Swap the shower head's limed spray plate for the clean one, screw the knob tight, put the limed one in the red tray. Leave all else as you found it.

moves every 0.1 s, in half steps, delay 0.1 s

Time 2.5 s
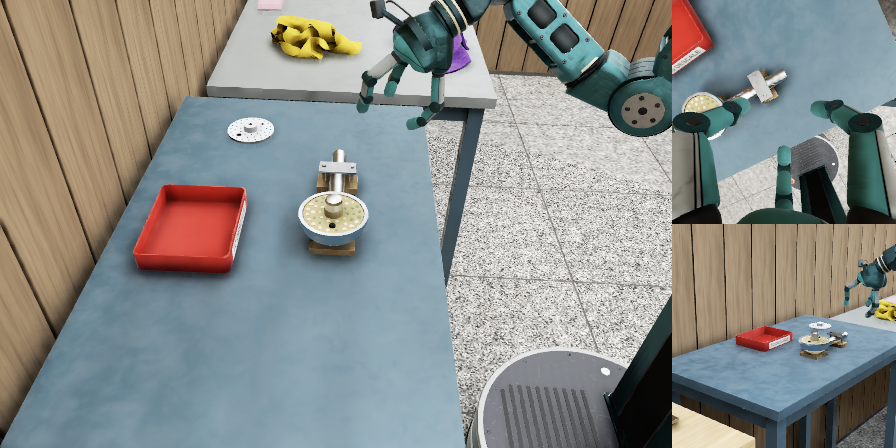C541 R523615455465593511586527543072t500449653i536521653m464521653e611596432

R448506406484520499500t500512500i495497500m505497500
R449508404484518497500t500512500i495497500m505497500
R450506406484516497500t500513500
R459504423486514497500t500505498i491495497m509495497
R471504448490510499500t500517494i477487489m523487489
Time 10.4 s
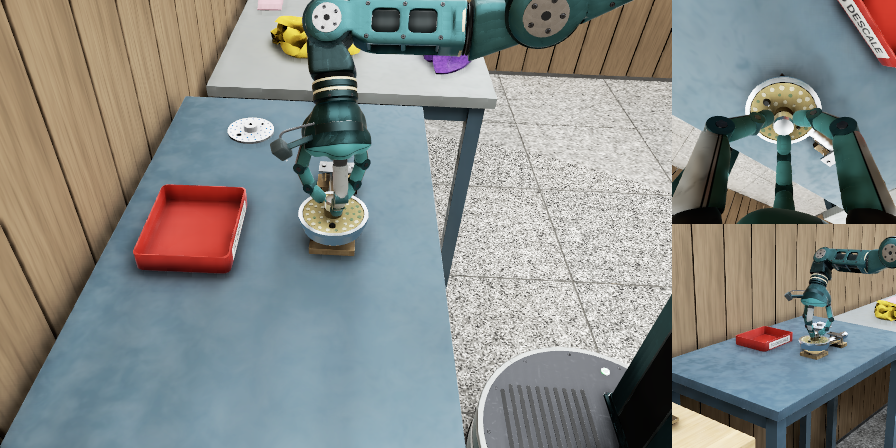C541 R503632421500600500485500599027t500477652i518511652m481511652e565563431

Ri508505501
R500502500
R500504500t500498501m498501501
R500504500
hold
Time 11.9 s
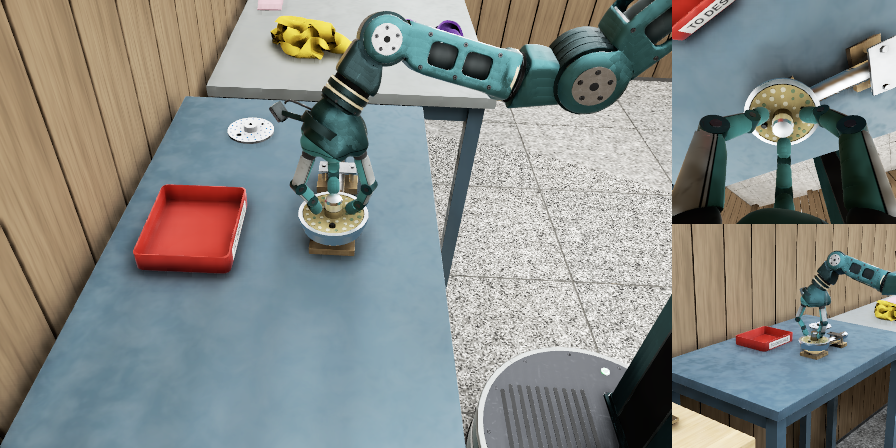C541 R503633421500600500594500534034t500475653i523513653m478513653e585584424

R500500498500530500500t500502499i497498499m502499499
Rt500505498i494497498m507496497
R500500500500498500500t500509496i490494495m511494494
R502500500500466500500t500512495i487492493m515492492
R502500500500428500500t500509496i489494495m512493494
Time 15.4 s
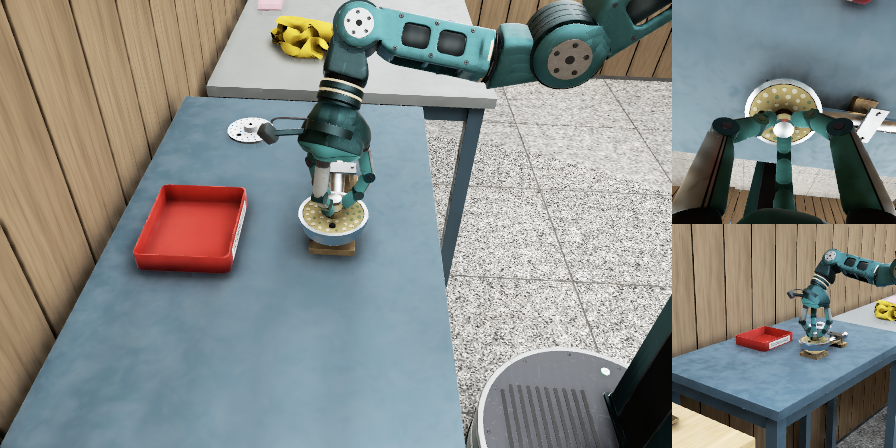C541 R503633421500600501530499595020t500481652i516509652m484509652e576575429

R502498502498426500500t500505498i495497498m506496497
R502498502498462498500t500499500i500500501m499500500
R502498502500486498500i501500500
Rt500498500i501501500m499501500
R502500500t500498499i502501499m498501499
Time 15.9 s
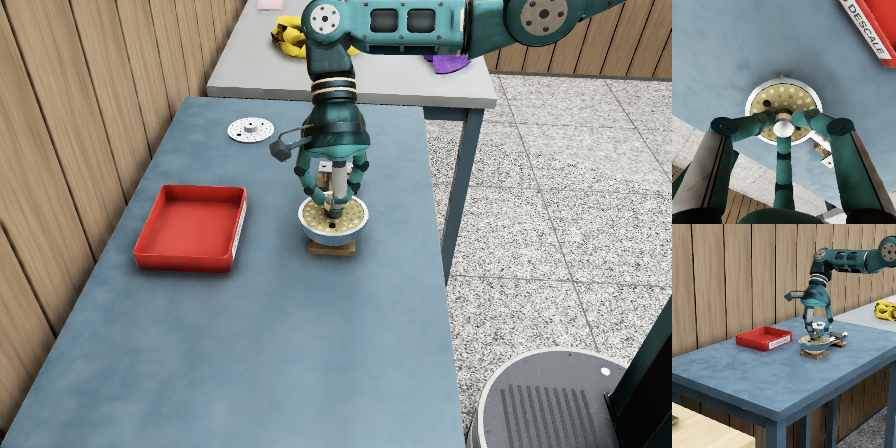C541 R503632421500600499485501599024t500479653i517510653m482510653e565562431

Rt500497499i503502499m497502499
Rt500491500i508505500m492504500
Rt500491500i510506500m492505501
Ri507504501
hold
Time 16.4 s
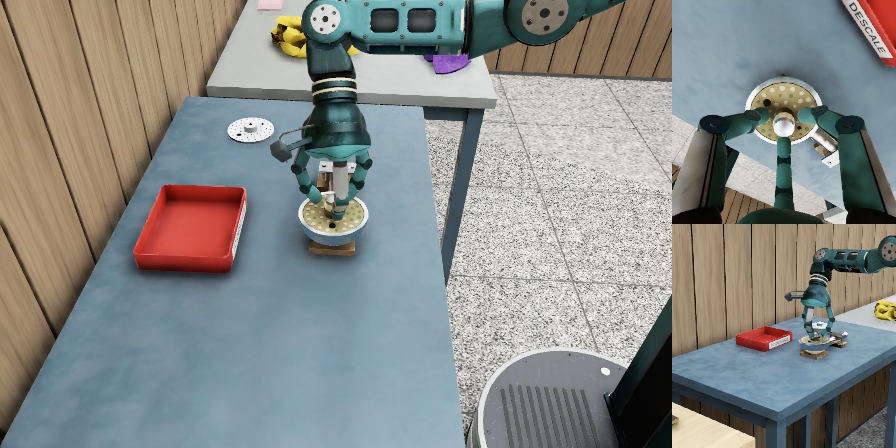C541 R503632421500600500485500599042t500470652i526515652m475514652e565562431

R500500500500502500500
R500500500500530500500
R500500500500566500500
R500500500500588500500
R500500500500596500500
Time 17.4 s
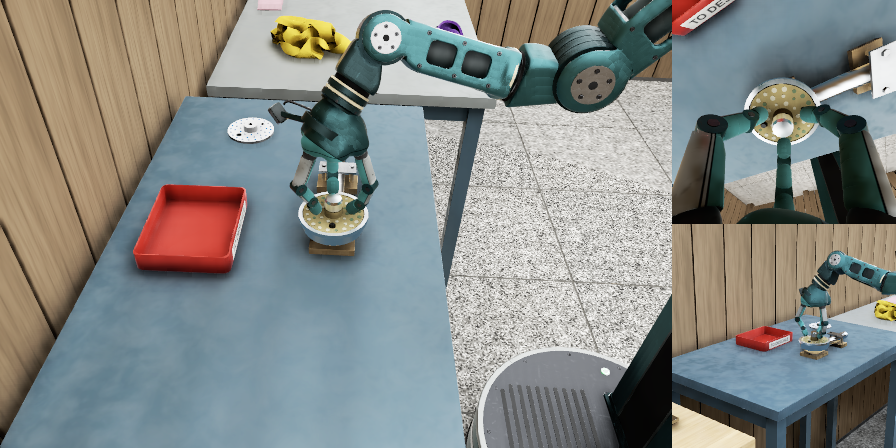C541 R503632421501600500589499546040t500471653i525514653m476514653e583582426

R500500498500536502500t500507499i494497499m505497499
R502500500500510500500t500505498i494496497m506497497
Rt500507497i491495495m509495495
R500500500500474500500t500506498i494496497m508496497
R500500500500432500500t500506497i493496497m508495496
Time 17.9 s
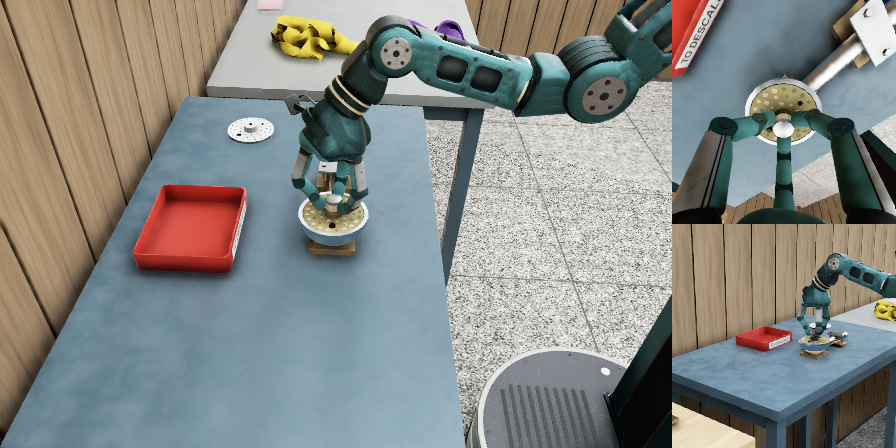C541 R503633421500600500597500524022t500480652i516509652m483510652e586584423

R500498502500406500500t500506497m509495496
R500498502500398500500t500507496i492495496
R500498502500398500500t500508496i491495495m510494495
R500498502500398498500t500509496i490494495m512493494
R500498502500402498500t500510496i489494494
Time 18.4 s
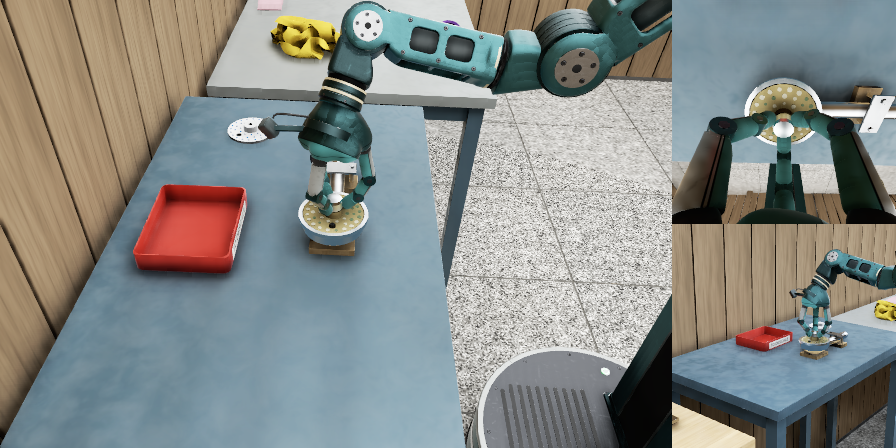C541 R503633421500600501535499594021t500480652i516509651m484509652e575574429

R500498500498410500500
R500498500498424500500t500507498i493495497m508495496
R500498502500452500500t500502499i498499499m503498499
R502498500500478500500t500499500i501500500m499500500
Rt500498500i501501500m499501500
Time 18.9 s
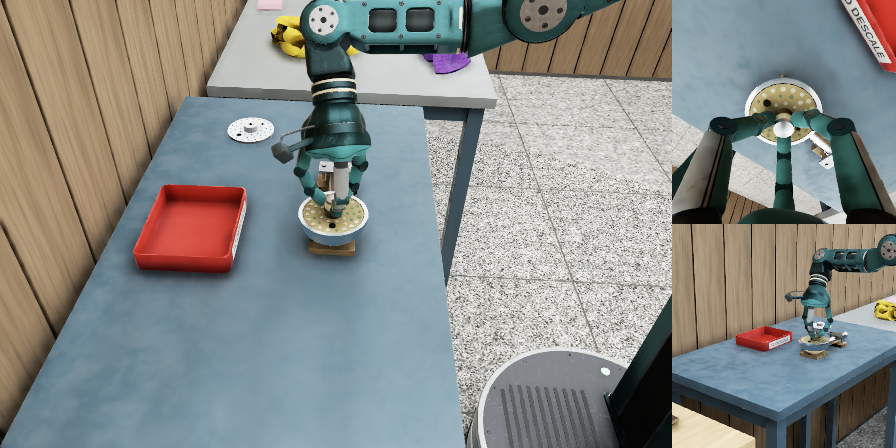C541 R503633421499600500479500598023t500479652i517510652m483510652e564560431

R500500500500506498500t500498500i501501500m498501500
R500500502500538498500t500497500i502501500m498501500
R500500502500568500500t500494500i506503500m493504500
R502500500500586500500t500492500i508505500m491505500
R502498498500596500500
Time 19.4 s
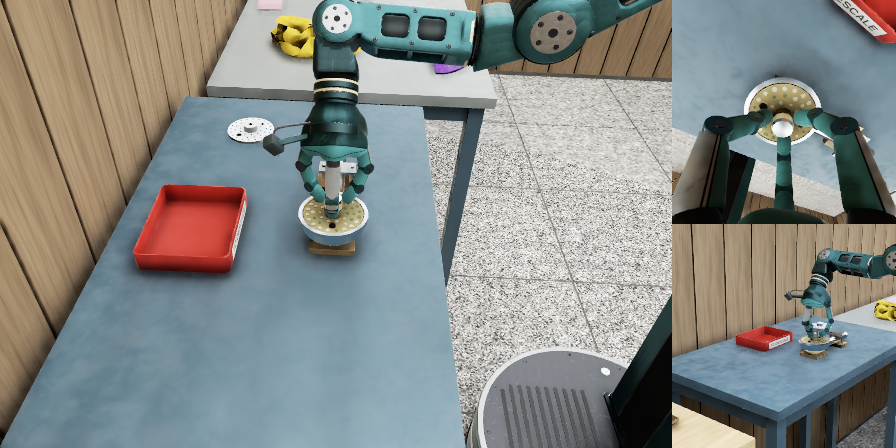C541 R503632421500600500522500598036t500473652i522513652m477513652e572571430

R502500498500602500500i505503500
R502502500500604500500t500500501i501500500m500500501
R500502498500604500500t500506500i495497500m506496500
R500500498500602500500t500512500i491495500m510494500
R500498498500576500500t500513500i491495501m511493500
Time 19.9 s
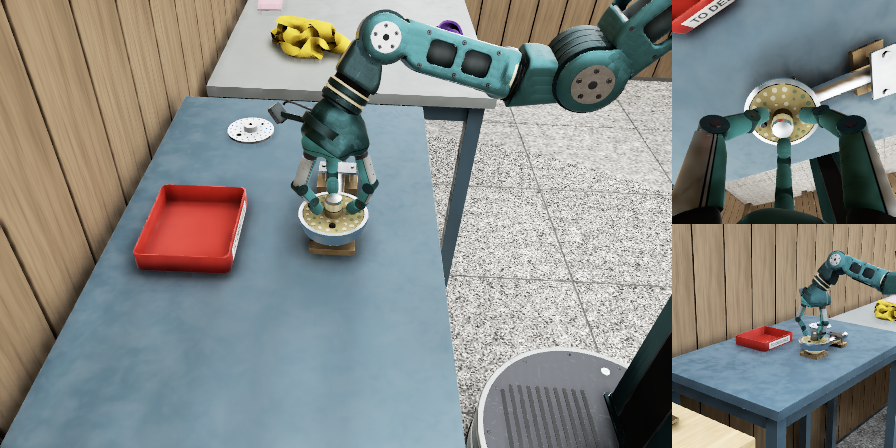C541 R503632421500600500592500538034t500475652i522513652m478513653e585583425

R500500498500538500500t500508500i493496500m507496500
R502502500502512500500t500502498i496498498m505497497
Rt500505496i493496496m508495495
R502502502500472500500t500506496i493496496m509495495
R500500502500432500500t500507497
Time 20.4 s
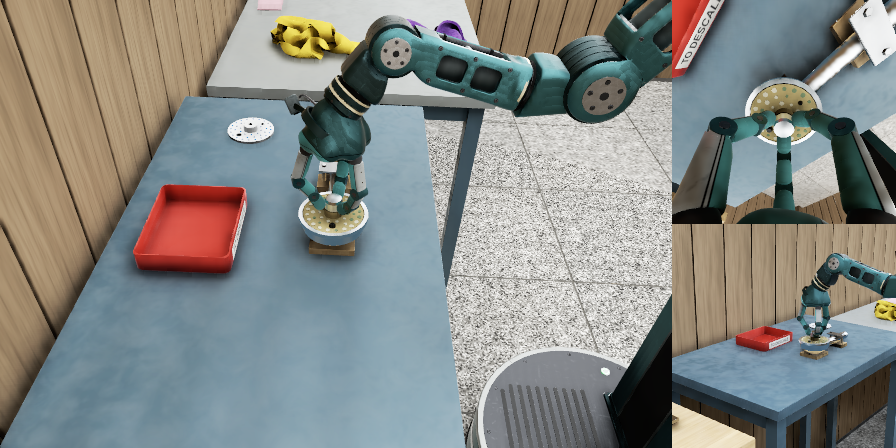C541 R503633421500600500597500524022t500480652i517510651m484509652e586584423

R502498502500406500500t500508497i492495496m509495495
R500498502500398500500t500509496i491494495m510494494
R500498502500396500500i490494495m510493494
R500498502498396500500i491494495
R500498502498400498500i491494495
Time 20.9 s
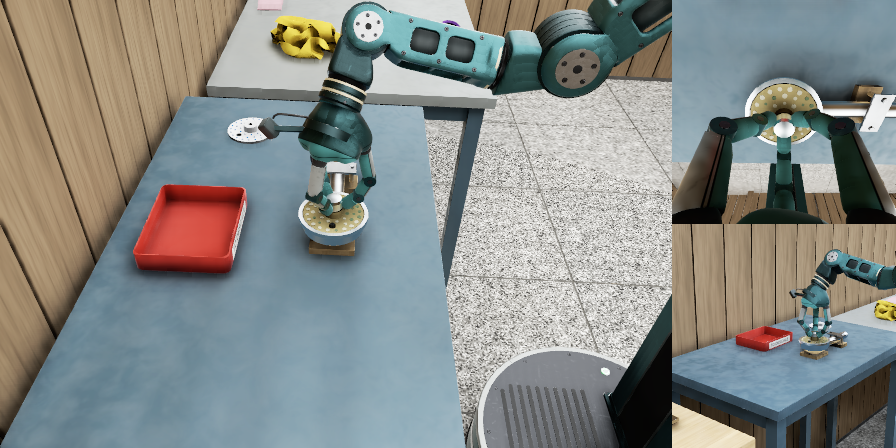C541 R503633421500600501535500594021t500481651i516509651m484509651e575575429

R500498502498410498500i491494495m510493495
R500498502498422500500t500506498i494496497m507495497
R500496502500450500500t500502499i498499499m502499499
R500496502500476500500t500499500i501500500m499500500
Rt500499500i501501500m499501500
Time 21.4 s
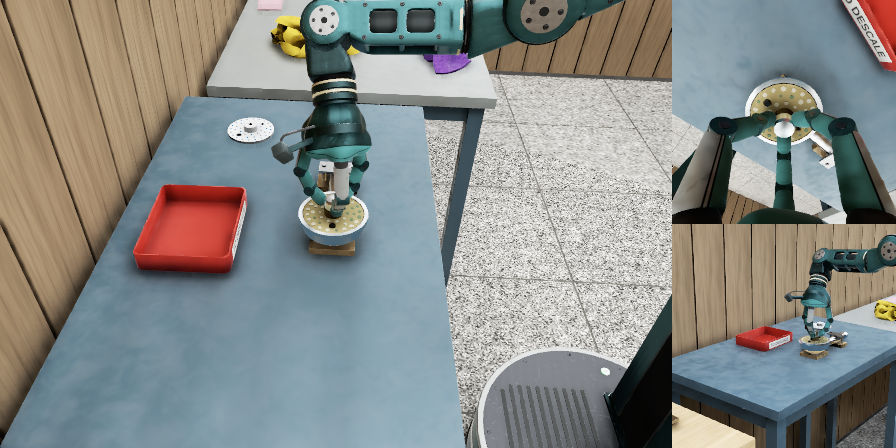C541 R503633421500600500480500598022t500480652i517510651m484509652e564561431

Rt500498500i502501500m498501500
Rt500498500i502501500
Rt500494500i505503500m494503500
Rt500491500i507504500m492505500
Ri507504501m492504501
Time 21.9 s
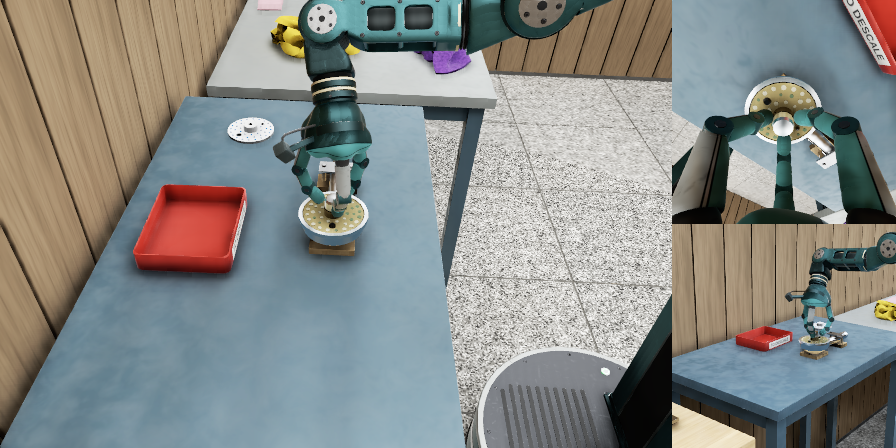C541 R503632421500600500478500598035t500473652i522513651m478513652e563560431

hold
R500500498500502500500
R500502500500528500500
R500502500500560500500
R502500500500582500500
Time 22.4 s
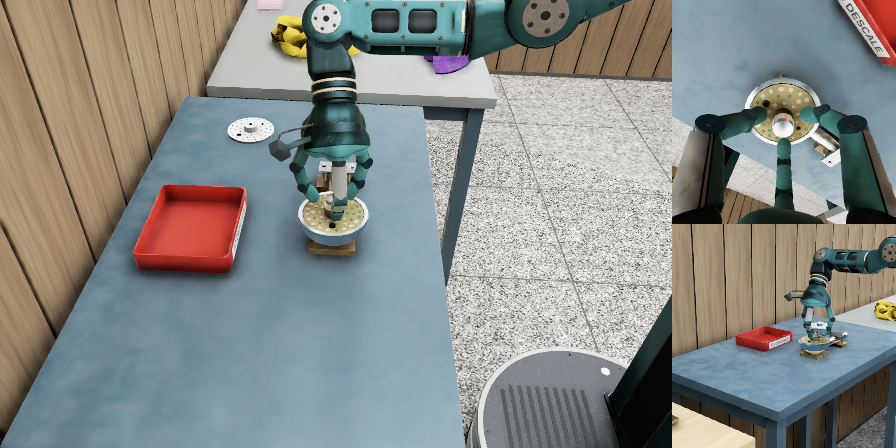C541 R503633421500600500493500600045t500469652i526515652m474515653e565562431

R502498500500594500500
R502500500500600500500
R500500498500602500500
R500500498500604500500t500503501i496498500m504498500
R500500500500602500500t500509501i491495500m509495500
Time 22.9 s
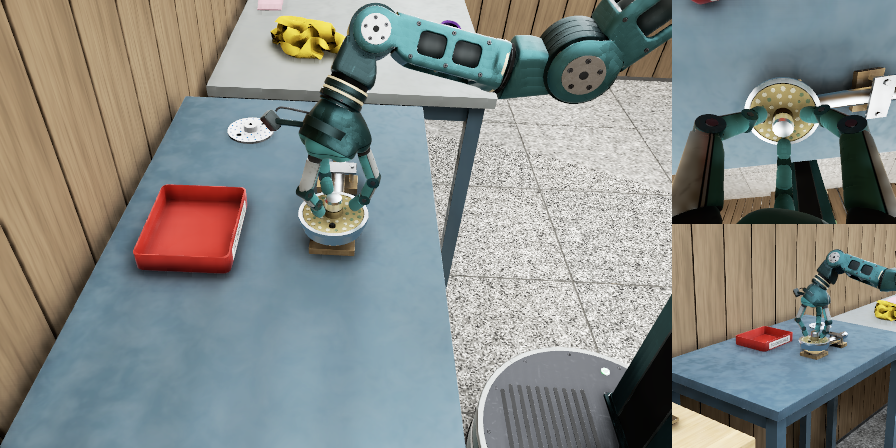C541 R503632421500600500574500567045t500469652i526515652m474515653e580580428

R500500498500588502500t500511500i490494500m511494500
R500500498500550502500t500513500i490494500m510494500
R502500498500518500500t500504498i496498498m504498498
R500500500t500505497i493496496m508496495
R500502500500484498500t500506496i491495495m510494494
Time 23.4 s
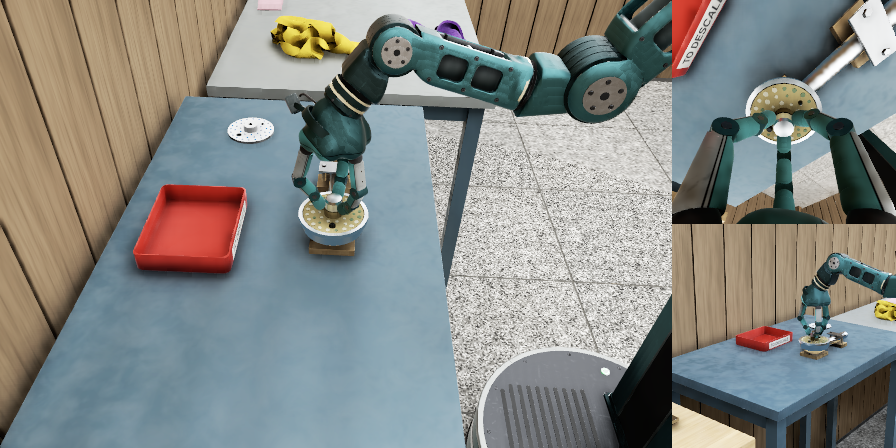C541 R503632421500600500598500521023t500479653i517510652m483510653e586584423

R500500500500444500500i492495496m509495496
R502498502500412500500
R500498502500400500500t500506498i492495496m509495496
R500498502500398500500t500508497i490494495m510494495
R500498502498396500500t500509496i489494494m511493494
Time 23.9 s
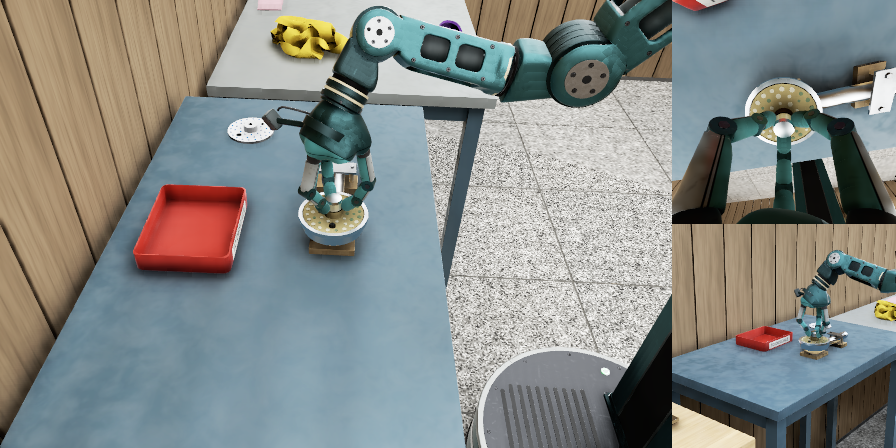C541 R503633421500600501564499576021t500480651i516509652m484509652e581581427

R500498502498400500500i488493494
R500498502500408500500
R500498502500418498500t500507497i490494495m510494495
R500498500500442498500t500503499i496498498m504498498
R500498500500470500500t500499500i501500500m499500500
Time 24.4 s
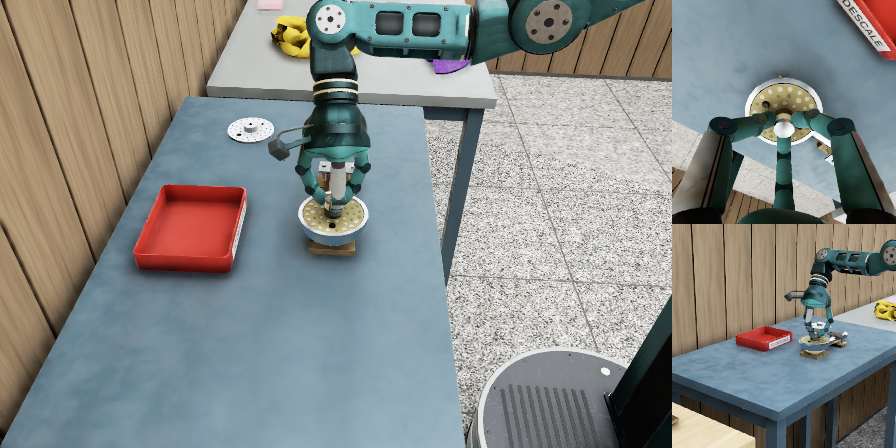C541 R503633421500600500486500599021t500481651i516509651m484509652e566564431

hold
R500498502500500500500t500498500i502501500m499501500
R500498502500528498500t500498500i502501500m498501500
R500500500500562498500t500495500i504502500m496503500
R502502500500582500500t500490500i508505500m491505500
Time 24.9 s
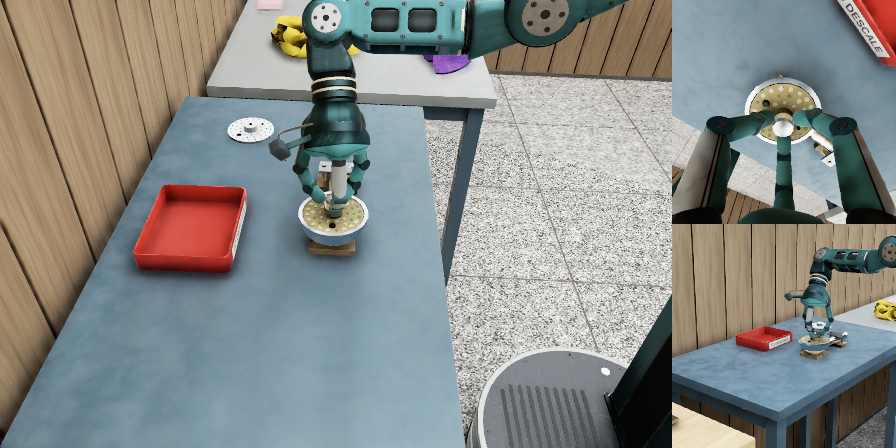C541 R503632421500600500493500600027t500477652i518511652m481511652e565562431

R502500500500592500500t500492500
R502500500500600500500i506503501
R502500498500604500500
R502500498500604500500t500504501i497498501m504498501
R500500498500602500500t500509500i491495500m509495500
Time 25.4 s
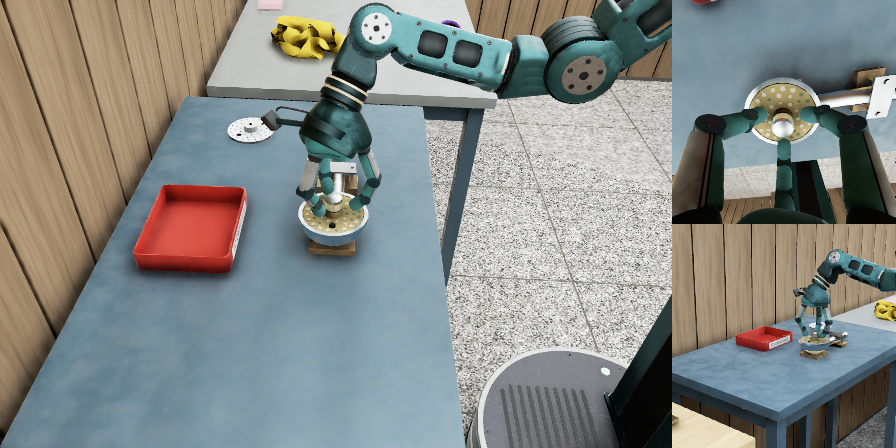C541 R503632421500600500574500567045t500469652i526515653m473515652e580580428

R500500498500586500500t500511500i489494499m510494500
R500500498500550500500t500512500i490494500m511494500
R500500500500518500500t500502500i496498499m503498499
Rt500504497i493496496m507496496
R502502500502484500500t500508495i488493492m512493492
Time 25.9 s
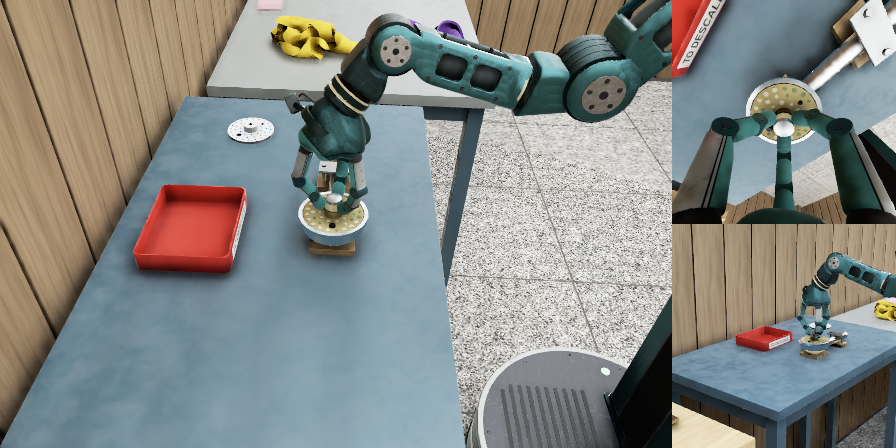C541 R503632421500600499598500522024t500479653i517510653m482510653e585584423

R500500500502444500500t500510495i488493493m513493493
R500498502500412500500
R500498502498400500500t500508497m511494495
R500498502498398500500
R500498502500396500500
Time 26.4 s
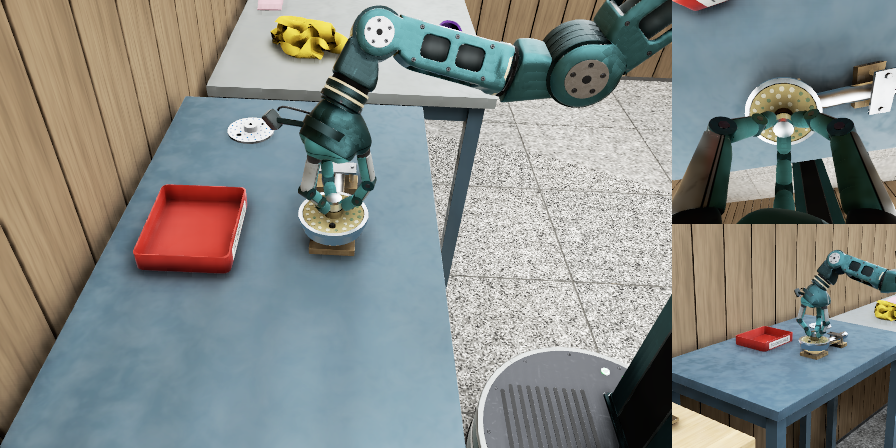C541 R503633421500600500564500576021t500481651i516509651m484509651e581581427

R500498502500400500500
R500498500500408500500
R500498500500418498500t500507497i490494495m509494495
R500498500500442498500t500503499i496498498m504498498
R500498500498472500500t500499500i501500500m499500500
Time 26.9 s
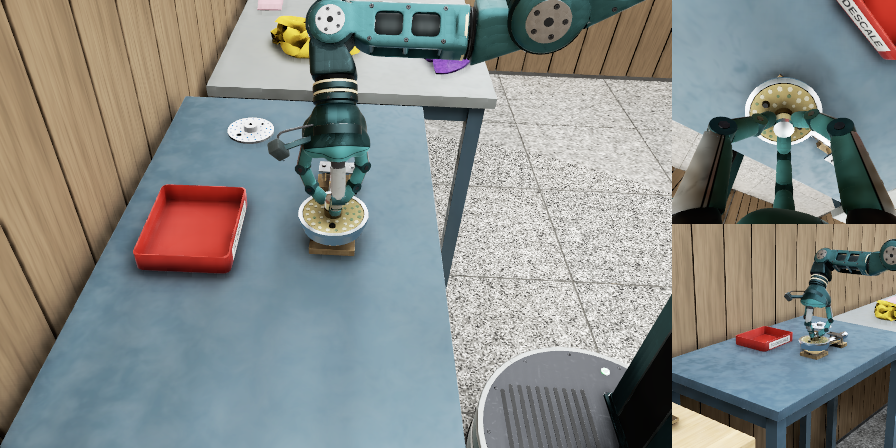C541 R503632421500600500486500599021t500481651i516509651m484509651e566564430

R502498500500490500500
Rt500498500i501501500m499501500
Rt500498500i502501500m498501500
Rt500495500i504502500m496503500
Rt500492501i509505500m492505501
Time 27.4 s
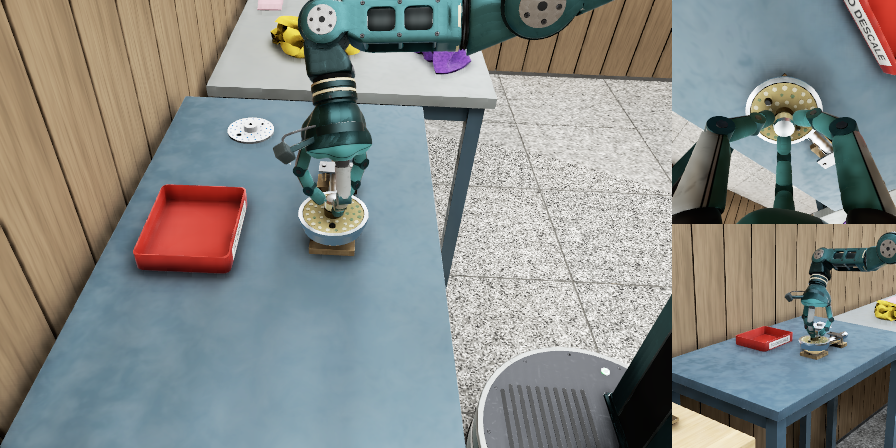C541 R503632421500600500478500598028t500477652i519511652m481511652e563560431

Rt500492500
Rt500495500
Rt500497500m497502500
R498500500500508500500
R498500502500538500500
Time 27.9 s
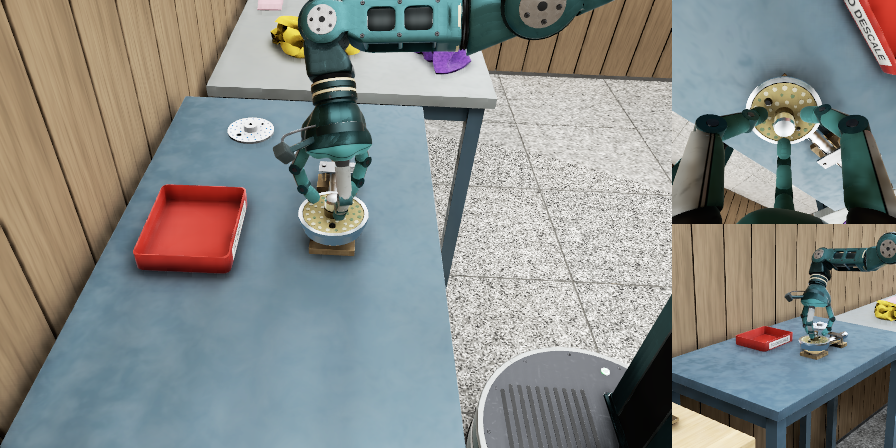C541 R503632421500600500479500598045t500469652i527516652m474515652e563560431

R500500502500568500500
R502500500500584500500
R502500500500596500500
R502500500500602500500
R502500498500604500500
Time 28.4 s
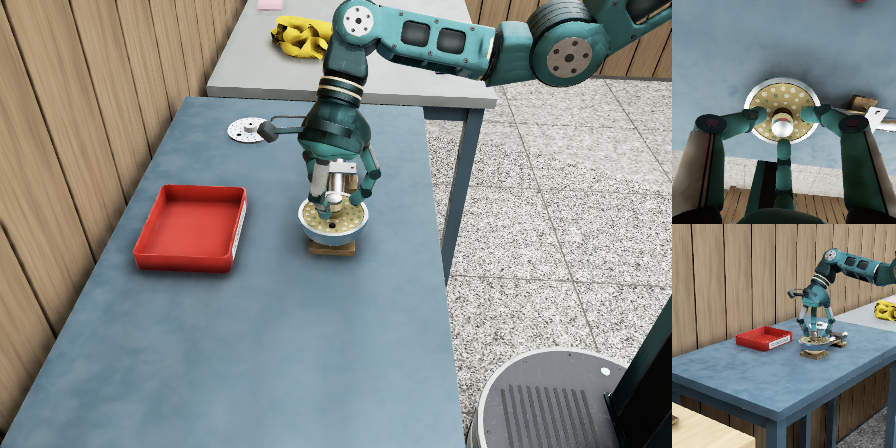C541 R503632421501600500548500588046t500469652i527516652m473516652e575575429

R500500498500602502500t500505500i495497500m505497500
R500500498500602502500t500511500i491495500m510494500
R500500498500578500500t500511500i490494500m510494500
R500500498500538500500t500511500i490494500m510494500
R500500500500510500500t500502500i497498499m503498499
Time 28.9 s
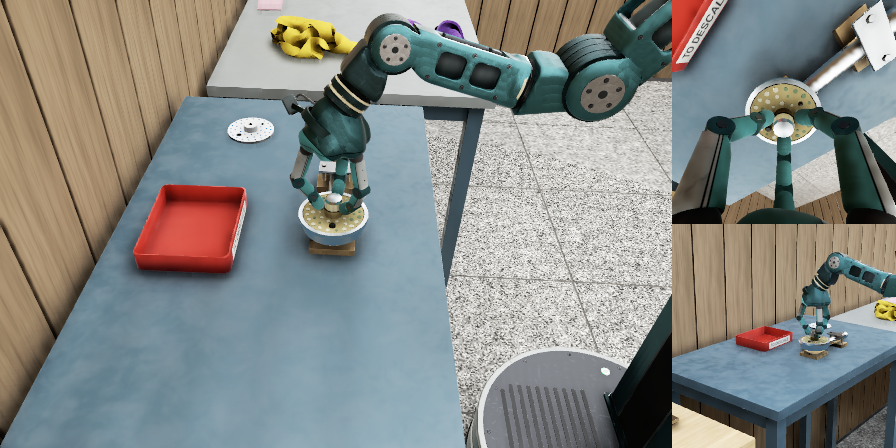C541 R503632421500600500597500524026t500479652i519511652m481511653e585584424

Rt500504498i495497497m506496496
R502500500500474500500t500506496i493496495m509495494
R502500500500432500500i493496496m509495495
R500498502500406500500t500508497i492495497m510494496
R500498502500398500500
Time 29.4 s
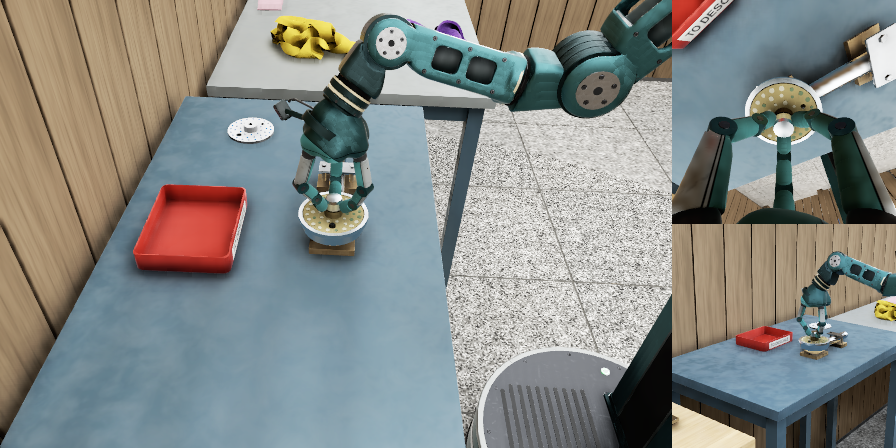C541 R503632421500600500580500560021t500481651i516509651m483510651e583582426

R500498502500398500500t500508497i491494496m511494496
R500498502500398500500t500510496i489494495m512493494
R500498502498402498500i489493494
R498498500498408498500
R500498500500422500500t500507497i493495496m508495496
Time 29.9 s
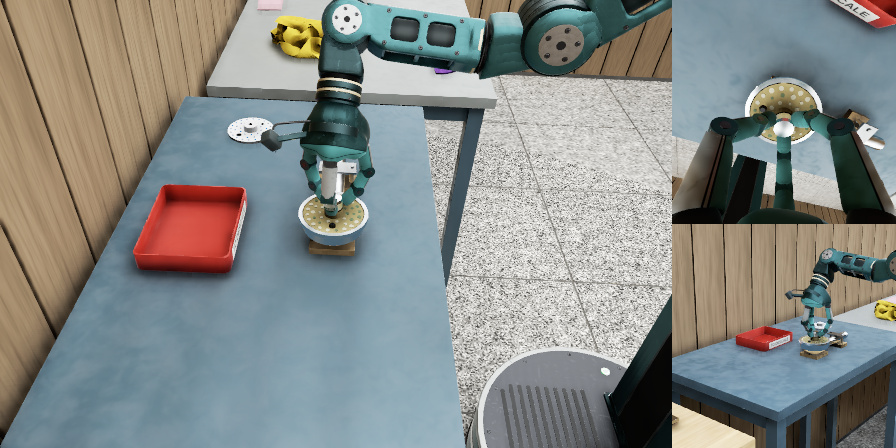C541 R503632421500600500501500600021t500481652i516509651m484509652e568567430

R500498500500452500500t500501499i498499499m502499499
R500498500500478498500t500499500i501500500m499500500
Rt500498500i501501500m499501500
R500500500500510500500t500498500i502501500m499501500
R500500500500542500500t500498500i502501500m498501500
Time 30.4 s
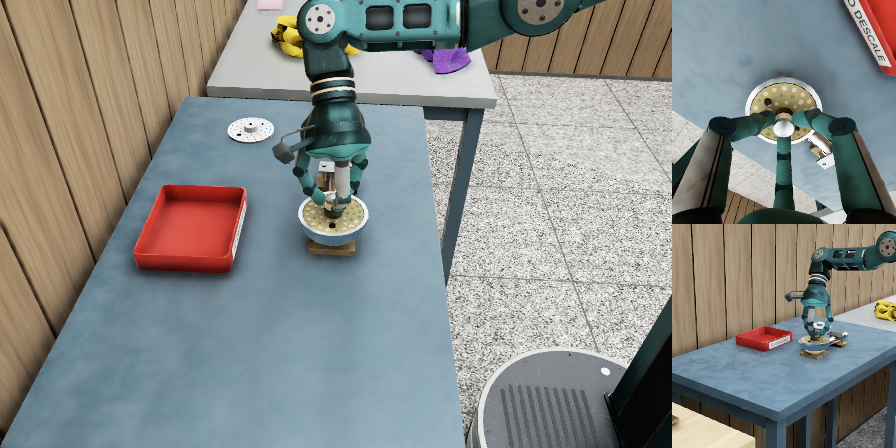C541 R503632421500600500479500598025t500479652i518510652m482510652e563559431

R502500502500570500500t500493500i506504500m493504500
R502500500500588500500t500491500i508505500m491505499
R502500500500598500500m493504500
R502500498500602500500
R502500498500602500500t500500501i500500501m500500501
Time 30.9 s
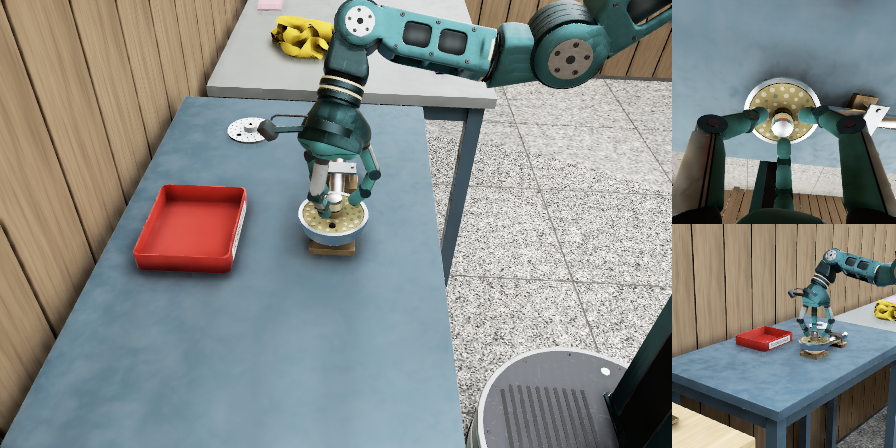C541 R503632421500600500558500581044t500469652i526515652m474515652e579578428

R500500498500602500500t500507501i494497501m505497501
R500500500500602500500t500511500i491495500m510494500
R500500498500574502500t500513500i490494500m511494500
R500500498500534502500t500503499i497498499m503498499
Rt500505498i493496497m507496497
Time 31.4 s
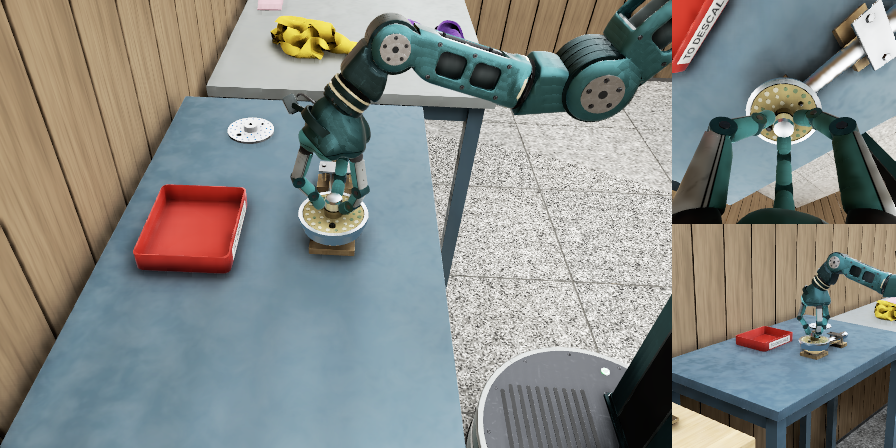C541 R503632421499600500597501522024t500480653i517510653m482510653e586584423

Rt500508496i490494495m511494494
R500500500500470500500t500511495i487493493m513492493
R500500500500428500500t500508497i492495496m509495495
R500498502500404500500t500506498i493496497m507496497
R500498502500398500500t500507497i492495496m508495496
